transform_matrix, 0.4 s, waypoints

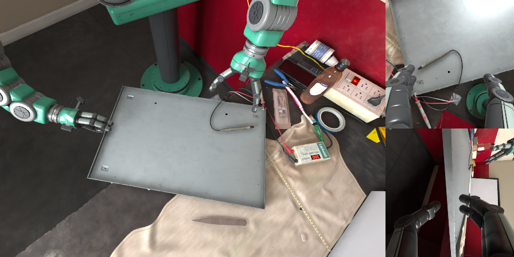R 604 -471 769, 57 74 -34, 20 28 94, 35, tips 0 -26 145, 12 26 147, -12 26 147. L 749 -58 889, 19 -28 -94, -81 -59 2, 126, tips 0 75 145, 12 -74 147, -12 -74 147. Camera 978 -338 1395, -34 20 -92, 46 89 2
right matrix: -0.795 0.203 0.572 0.604 0.607 0.277 0.745 -0.471 -0.008 0.939 -0.343 0.769; gripper: 0.035; thumb: 0.000 -0.026 0.145; index: 0.012 0.026 0.147; middle: -0.012 0.026 0.147
left matrix: 0.559 -0.807 0.190 0.749 -0.755 -0.590 -0.285 -0.058 0.342 0.016 -0.940 0.889; gripper: 0.126; thumb: 0.000 0.075 0.145; index: 0.012 -0.074 0.147; middle: -0.012 -0.074 0.147

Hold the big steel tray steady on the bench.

right matrix: -0.800 0.200 0.566 0.608 0.600 0.279 0.750 -0.466 -0.008 0.939 -0.343 0.769; gripper: 0.024; thumb: 0.000 -0.020 0.145; index: 0.012 0.019 0.147; middle: -0.012 0.020 0.147
left matrix: 0.742 -0.626 0.242 0.786 -0.590 -0.780 -0.208 -0.040 0.319 0.011 -0.948 0.889
